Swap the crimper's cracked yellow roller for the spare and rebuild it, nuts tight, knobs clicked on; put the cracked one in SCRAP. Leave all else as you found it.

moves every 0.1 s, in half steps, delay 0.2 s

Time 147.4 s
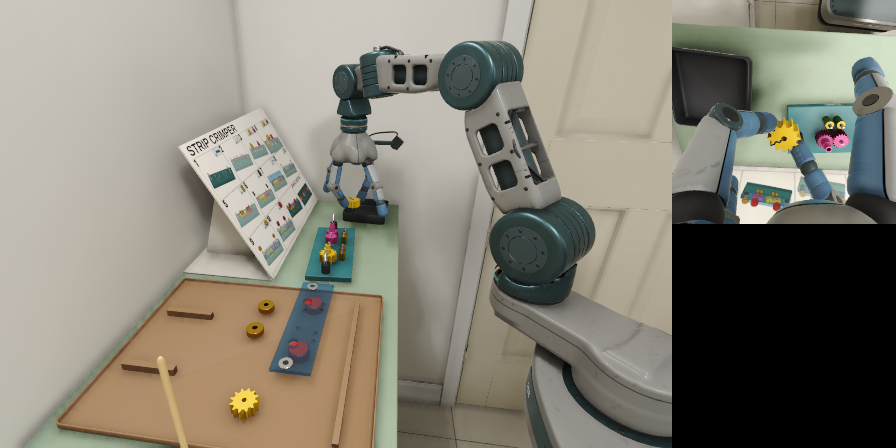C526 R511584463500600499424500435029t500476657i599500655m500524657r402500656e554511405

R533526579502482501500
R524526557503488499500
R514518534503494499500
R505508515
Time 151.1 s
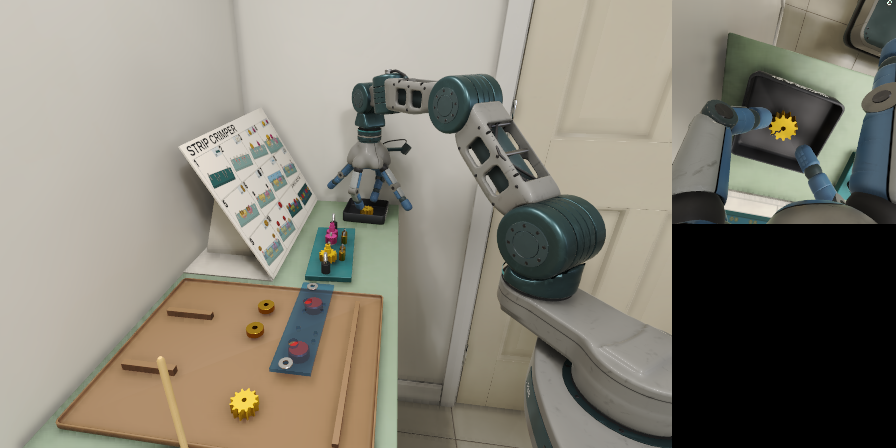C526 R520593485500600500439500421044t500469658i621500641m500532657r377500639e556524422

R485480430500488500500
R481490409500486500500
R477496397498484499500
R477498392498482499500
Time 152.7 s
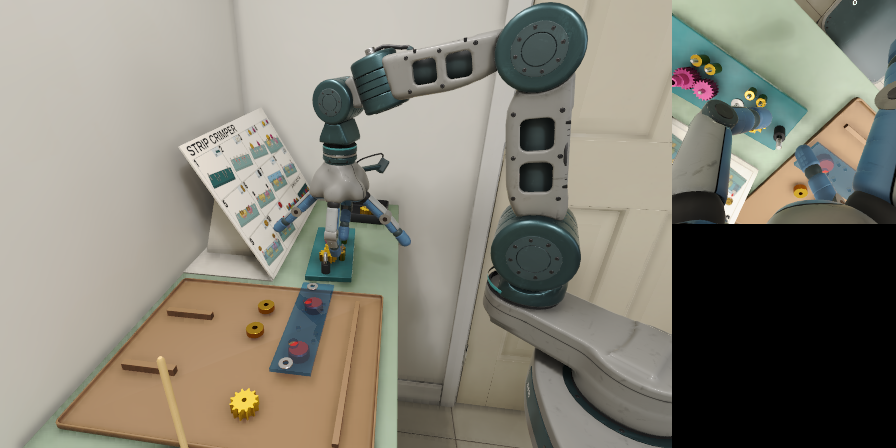C526 R499586406500600501480501402044t500469658i624500638m500532657r376500638e563501376

R462500397498482499500
R462500397498482499500
R461500399499482502500
R460500398499482502500
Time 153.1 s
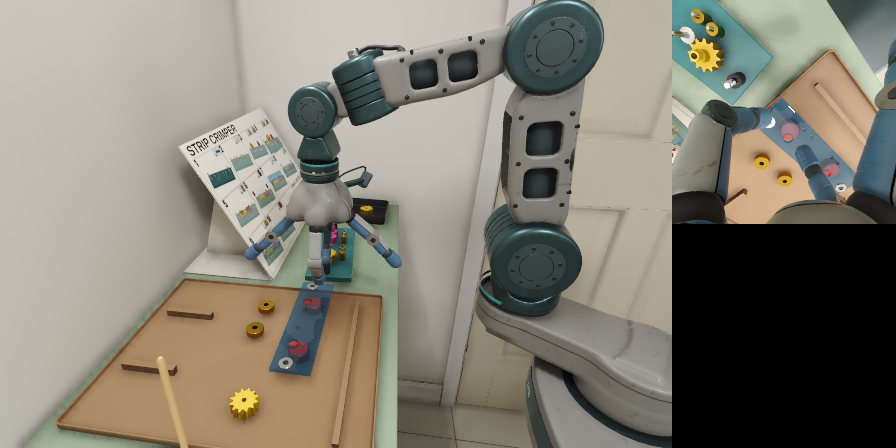C526 R493586387500600501490501400044t500469658i624500638m500532657r376500638e560501371

R460500398500482500500
R457500398498482499500
R457504398497482501500
R457512401499484502500
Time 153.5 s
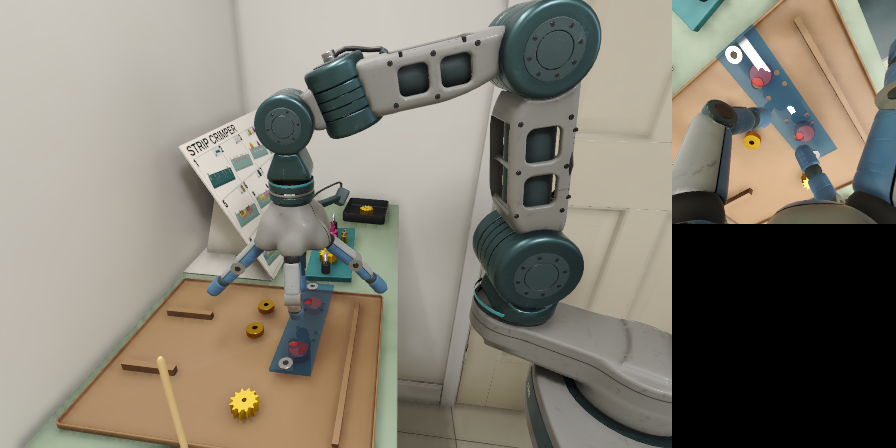C526 R483586362500600501505501400044t500469658i624500638m500532657r376500638e551502362

R459520407500484500500
R462528416500486500500
R472528438499490502500
R484522462499494502500
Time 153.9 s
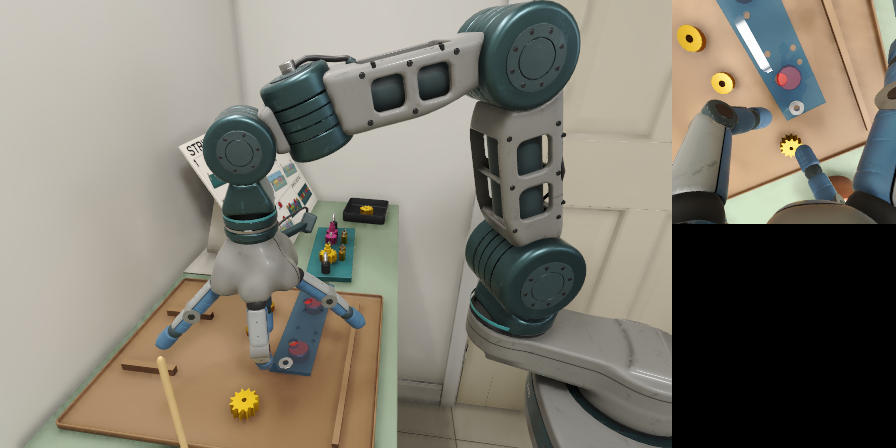C526 R475589344501600500516500401044t500469658i624500638m500532657r376500638e543503355

R490512482499496502500
hold
hold
hold
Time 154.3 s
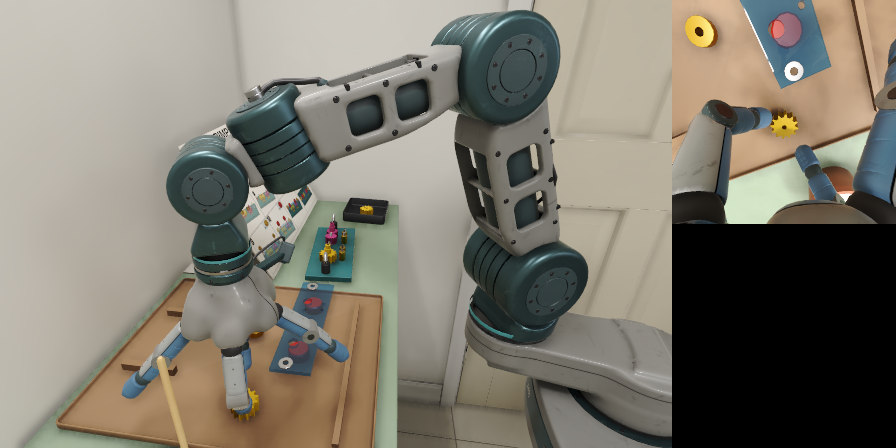C526 R470594334500600500522500402044t500469658i624500638m500532657r376500638e537505350

hold
hold
hold
R502500501
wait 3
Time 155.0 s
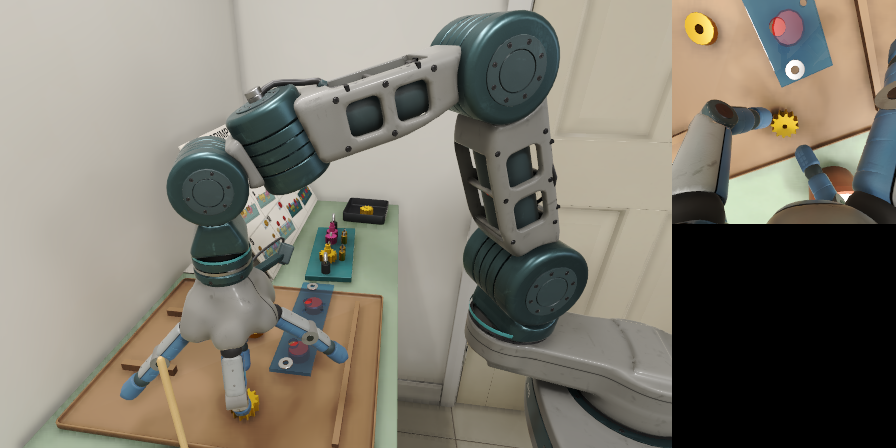C526 R471593334500600500522500402044t500469658i624500638m500532657r376500638e537505351

R501502498500506500500
R501506498500512500500
R499514497500514500500
R499522497500512500500
R501526498500508500500
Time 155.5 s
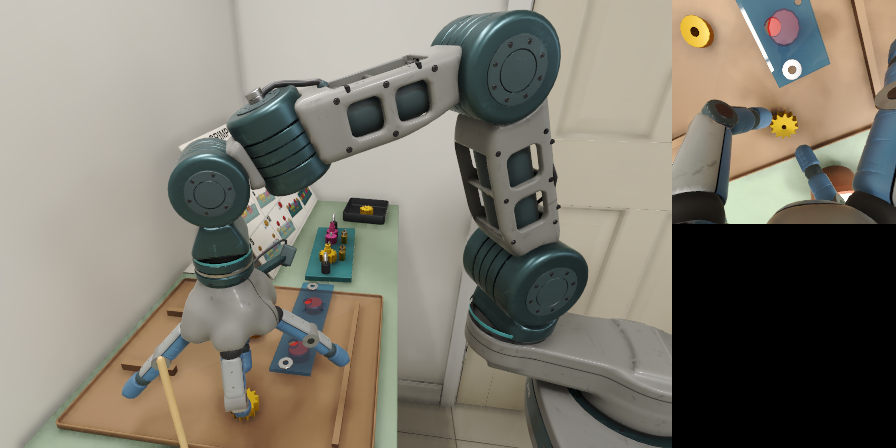C526 R471594334500600500516500401044t500469658i624500638m500532657r376500638e537505350

R500526500
R500520500500502500500
R500512500t500506500m500494500
Rm500489500
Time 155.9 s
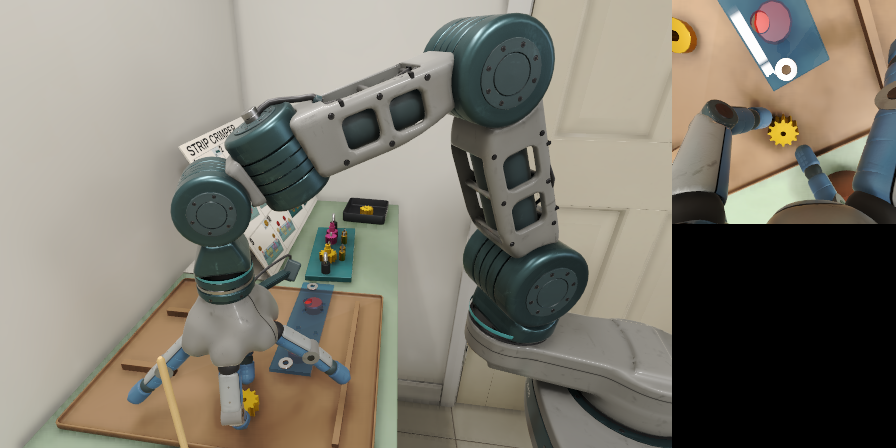C526 R471599334500600500511500401044t500469658i624500638m500532657r376500638e535506350

R500502500500498500500t500506500
Rt500506500m500495500
Rt500503498m500497498
Rt500507497i498500502m500491496r502500502
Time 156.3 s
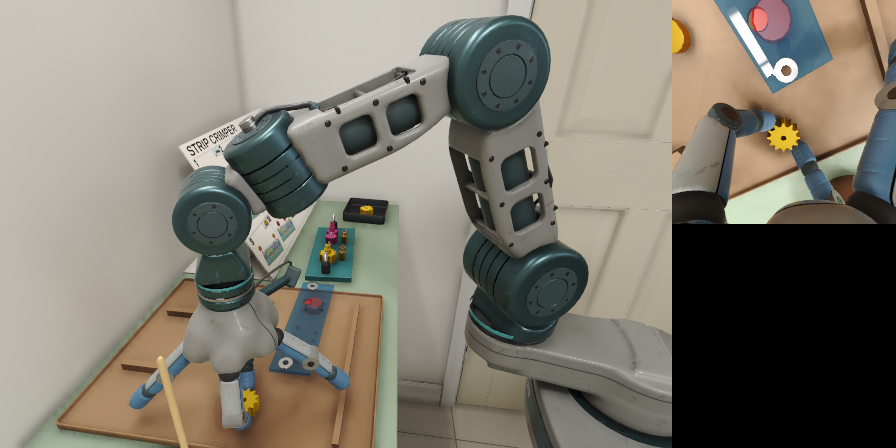C526 R471601334500600500511500401032t500474658i624500638m500525658r376500638e534506350

Rt500510495i495500504m500485493r506500505
Ri493500506m500484492r507500506
Rt500510496i493500505m500484493r507500506
Ri493500505r507500505
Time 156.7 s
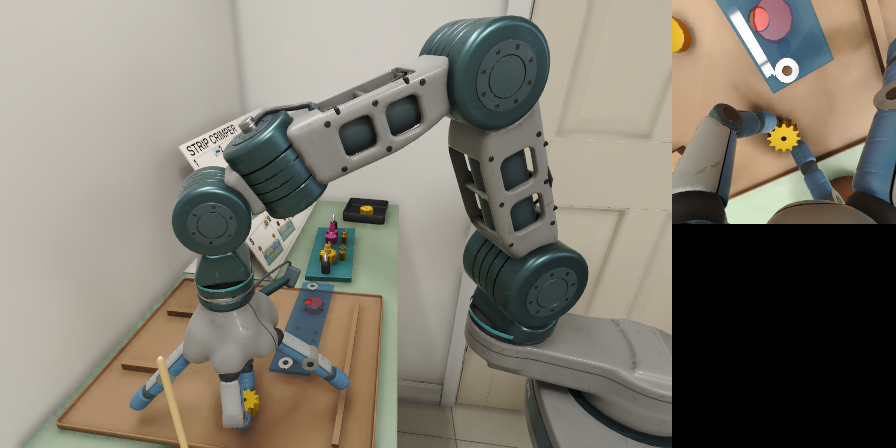C526 R471601334500600500512500401029t500476657i622500639m500524658r378500640e534506350

R500496500i493500505r507500505
R502490501i494500504r507500505
R502478501i494500504m500484493r507500505
R501464503i494500504r507500505
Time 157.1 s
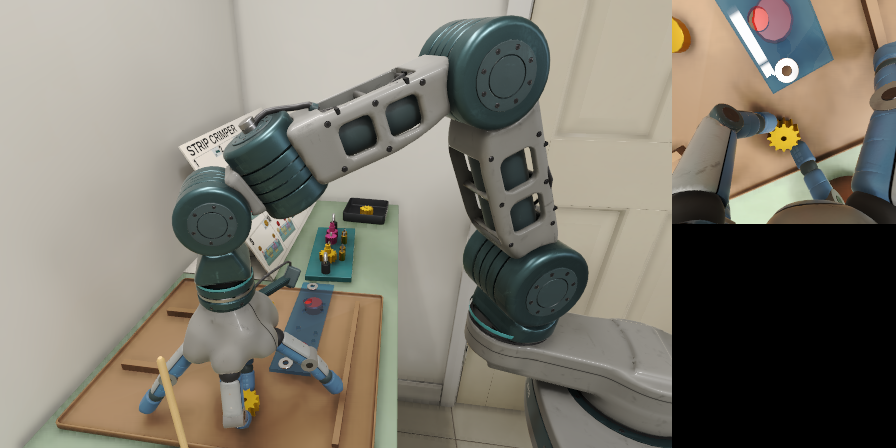C526 R471600334500600500512500401029t500476657i613500646m500524657r388500648e535506350

R501450510500504500500
R505442526500510500500i495500503r501500500
R512438550500518500500i495500503r497500498
R519440573500528500500i495500503r497500498
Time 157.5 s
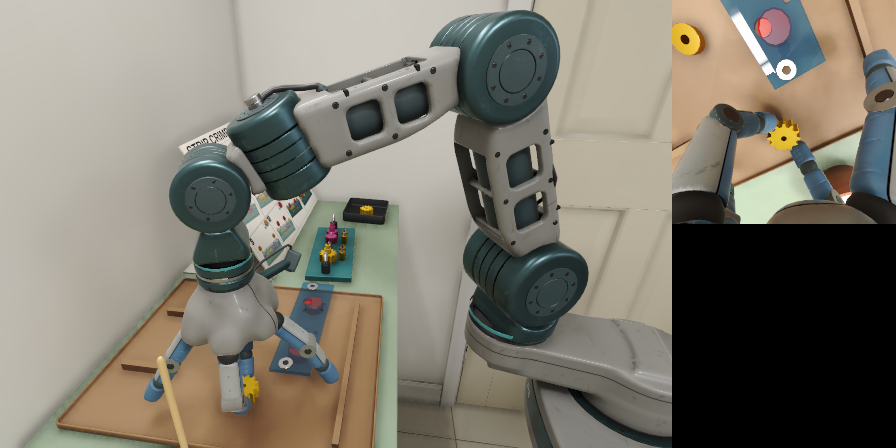C526 R471594334500600500511500401029t500476657i607500650m500524657r394500652e537505350

R524448590500534500500i495500503r502500501
R527458601501538498500i495500503r502500501
R529470605501540498500
R528484607500540500500i497500502r502500501
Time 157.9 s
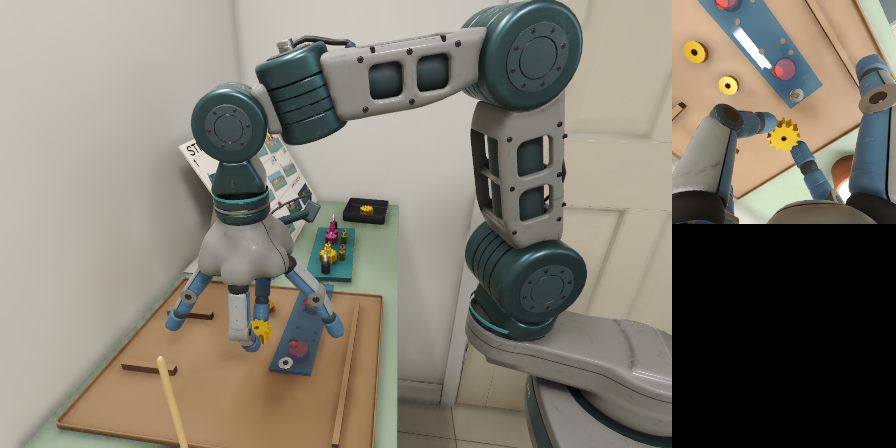C526 R474581349499600500492500400029t500476657i602500653m500524657r393500651e545503357

R529494609500540500500
R529498609501540498500r503500501
R529500609501542498500
R529502609500542500500r503500501
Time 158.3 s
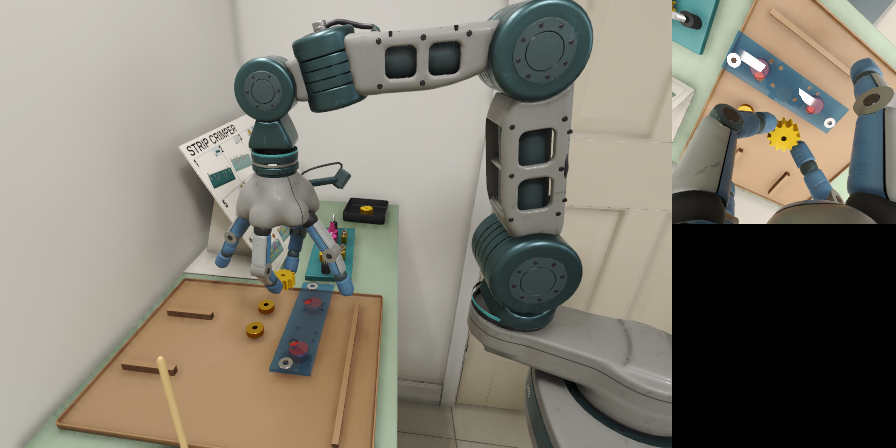C526 R481577374500600500460500409028t500476657i598500656m500524657r396500653e553502366

R529502609500542500500r505500502
R529500609500540500500
R529498609501540498500
R530500608501540498500
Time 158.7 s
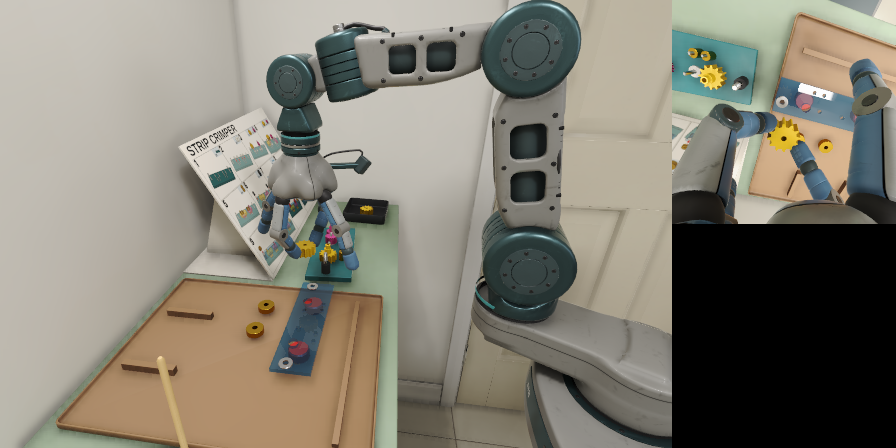C526 R487577395500600500436500423028t500476657i598500656m500524657r400500654e554502371

R527502601502538501500
R524504590502534501500
R518506570502528501500
R509512543502516501500
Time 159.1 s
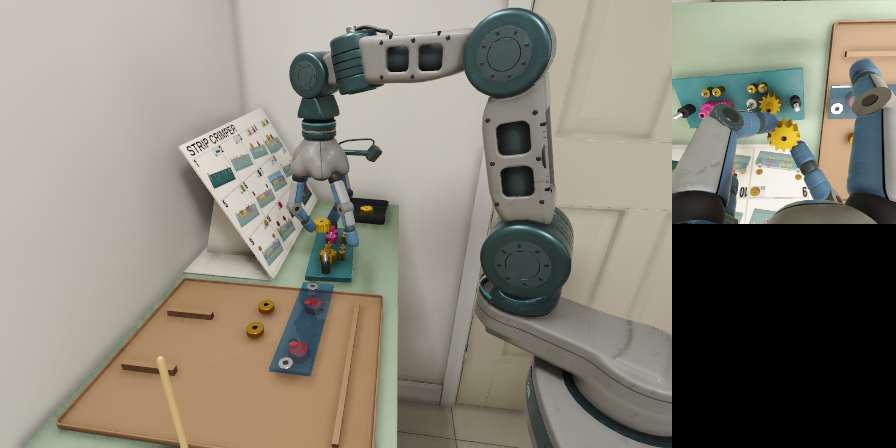C526 R494577420500600499415500447028t500476657i597500656m500524657r402500655e554504382

R505510519503508499500
R503504507
R500500500500500500500
R500500500
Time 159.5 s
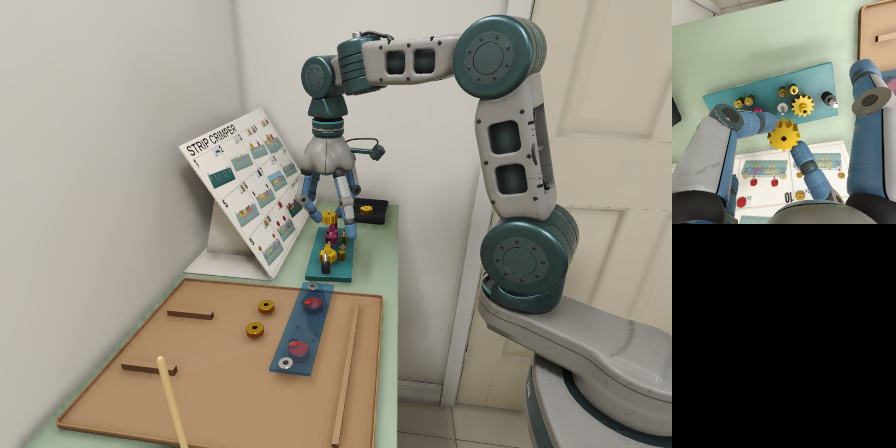C526 R496579428500600500410500457028t500476657i597500656m500524657r402500655e553504385

hold
hold
R500504500
R500510500
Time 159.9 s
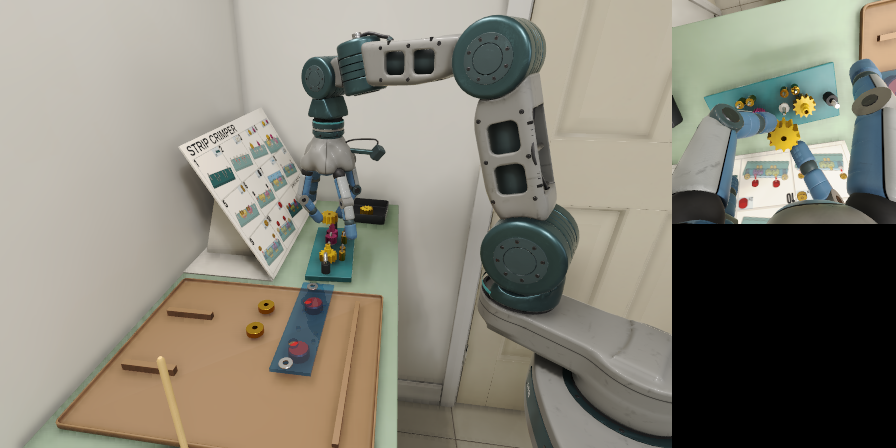C526 R496579428500600500410500457028t500476657i597500656m500524657r402500655e553504385

R500518500
R500526500
R501536498
R500542500
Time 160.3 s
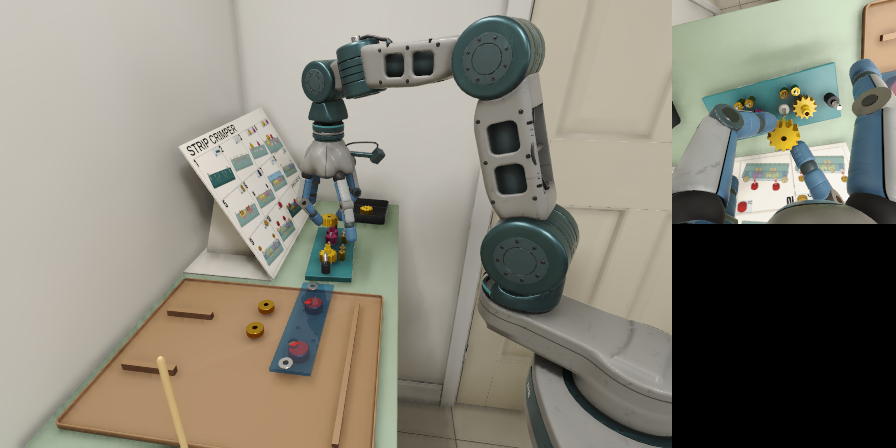C526 R496581428500600500410500457028t500476657i597500656m500524657r402500655e553505385

R500544500
R500542500
R500536500
R501530498
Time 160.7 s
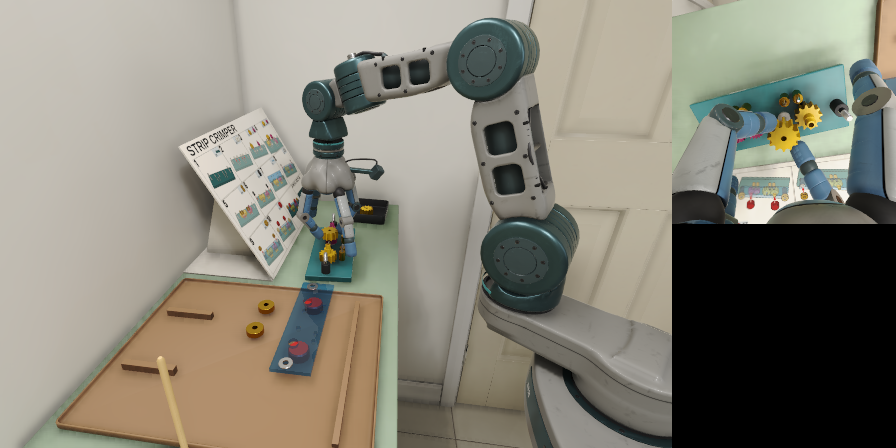C526 R496590428500600500410500457028t500476657i597500656m500524657r402500655e551505386

R501522498
R500512500
R500504500
hold
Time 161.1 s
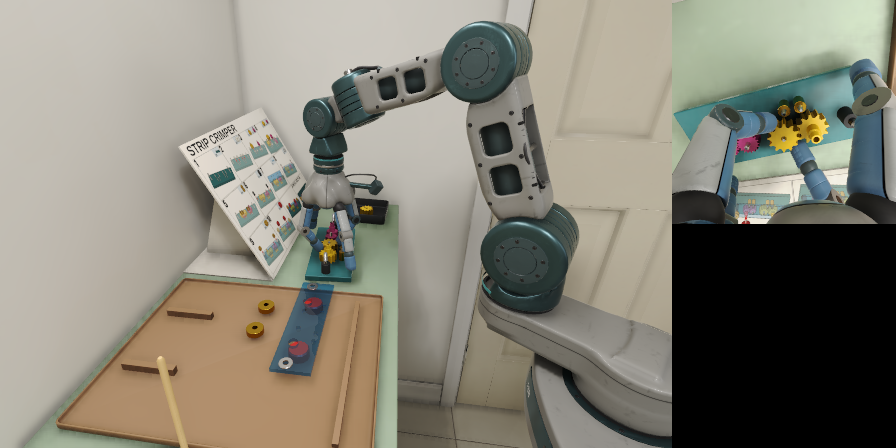C526 R496596428500600500410500457028t500476657i597500656m500524657r402500655e550506387

hold
R500500500500498500500t500505498m500492496
Rt500501500m500500499
Rt500498500m500502500
Rt500496500m500504500
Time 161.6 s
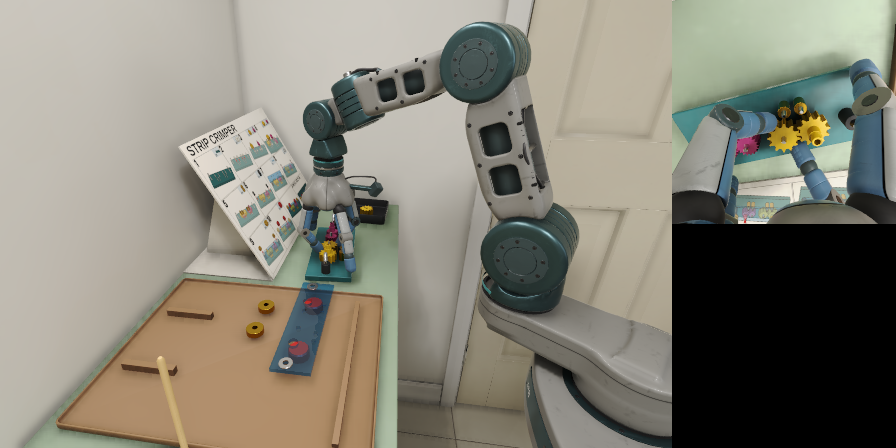C526 R496597428500600500410500456029t500476657i597500656m500524657r402500655e550506388

Rt500493500i508500496m500506500r492500496
Rt500494500i515500491m500506500r486500492
Ri518500488m500503500r485500491
R500498500t500499500i517500488r483500489
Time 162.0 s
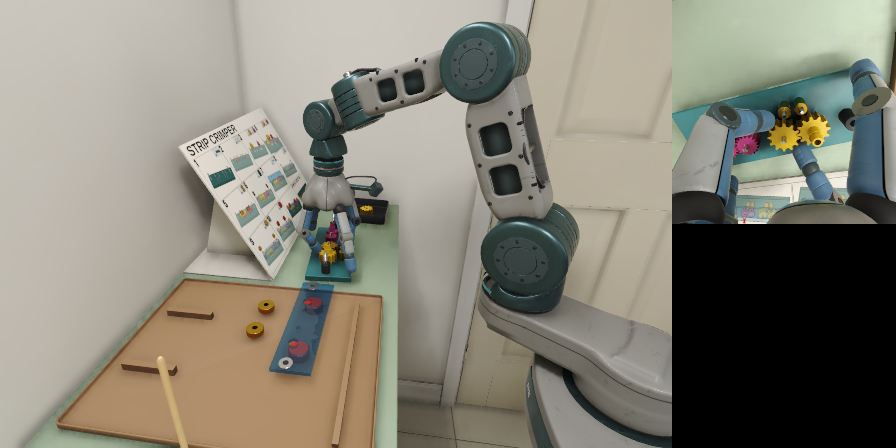C526 R496597428500600500410500456037t500472657i599500656m500528658r401500655e550506388

R500494500i512500491r486500490
R500488500i508500494r490500492
R500476500i505500496r495500495
R500468500i503500497
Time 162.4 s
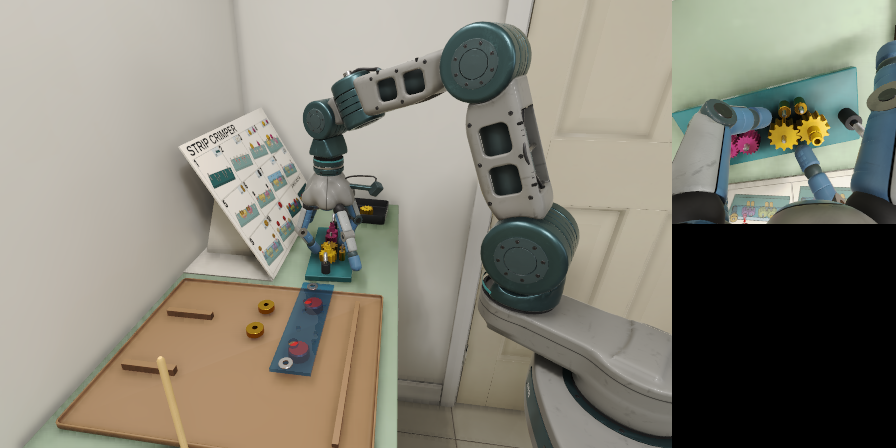C526 R496597428500600500410500456044t500468657i619500643m500531658r382500643e550506387

R500466500
R500468500r499500499
R500476500
R500486500
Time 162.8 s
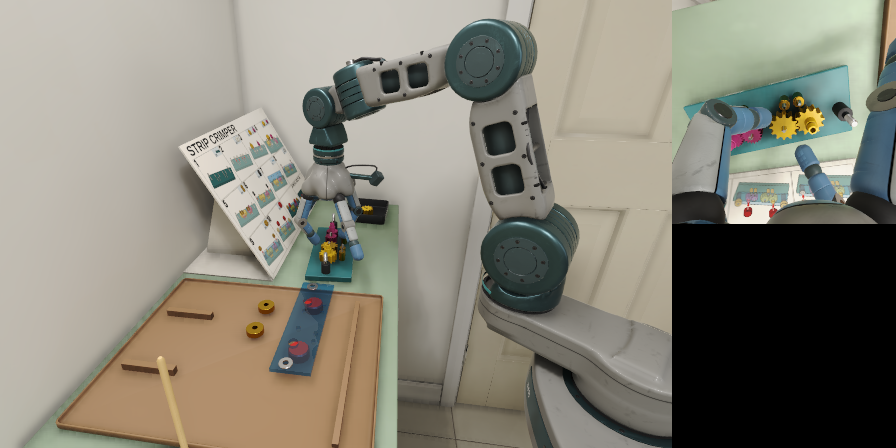C526 R496591428500600500410500456044t500469657i624500639m500531658r377500639e551505386

hold
hold
hold
Rt500499500m500501500
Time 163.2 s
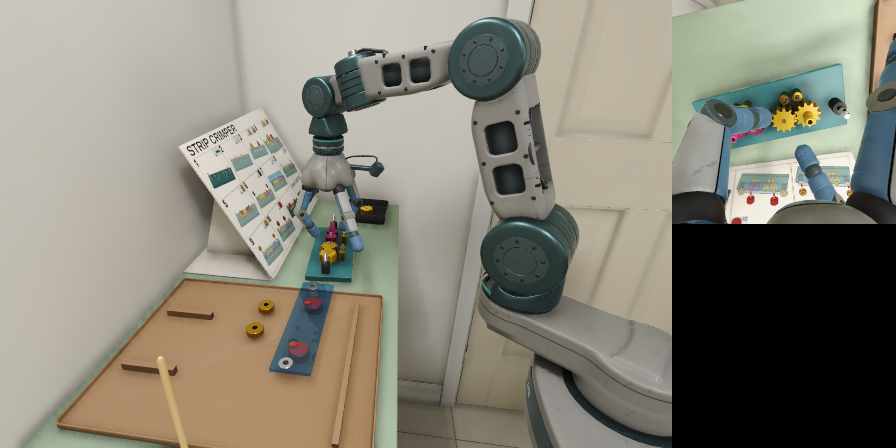C526 R496587428500600500410500456044t500469657i624500638m500532658r376500638e552505386

Rt500488504i495500505m500512504r505500505
Rt500467506i484500512m500534506r516500512
Rt500452502i475500516m500550502r525500516
Rt500454496i475500514m500550496r525500514
Rt500469494i483500509m500534494r517500509
hold
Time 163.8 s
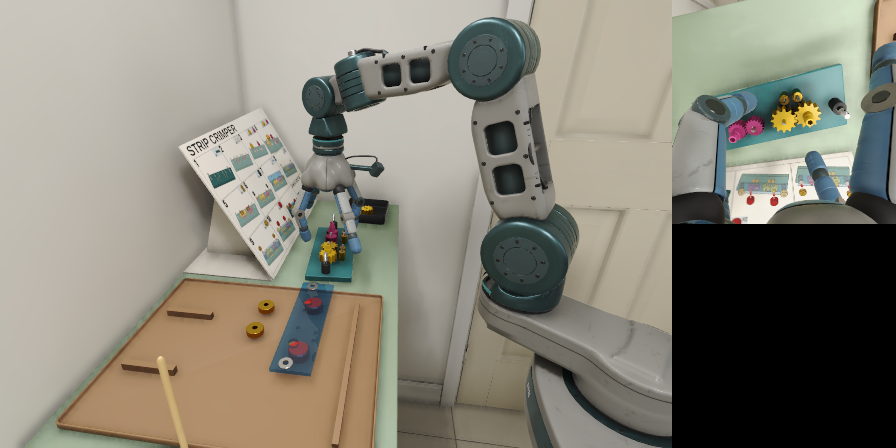C526 R496587428500600500410500456103t500438663i611500649m500560664r389500649e552505386

hold
hold
R499500490500498500500t500508500i491500500m500493500r509500500
R497500477t500512500i488500500m500488500r513500500
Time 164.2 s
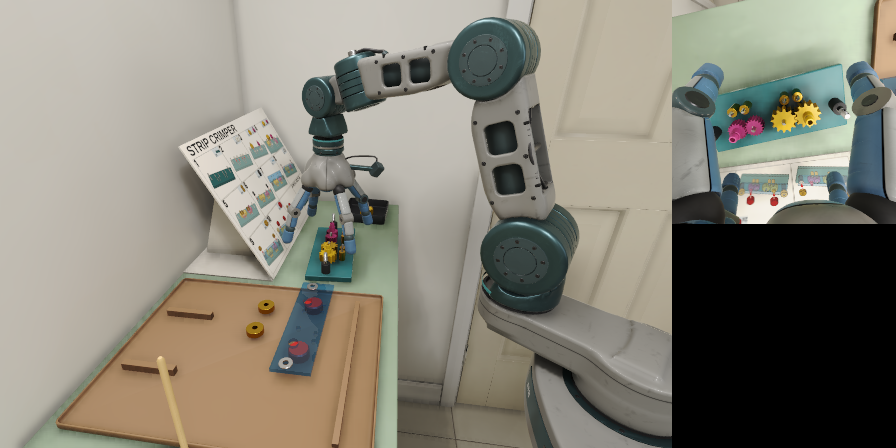C526 R496587428500600500410500456160t500407658i594500657m500593658r406500657e552505386

R494498452500496500500t500511500i489500500
R490498428500494500500t500511499i489500499m500490499r511500499
R486500404500490500500t500511500i489500500m500490500r511500500
R484500392500490500500t500511500i489500500m500489500r512500500e516490456
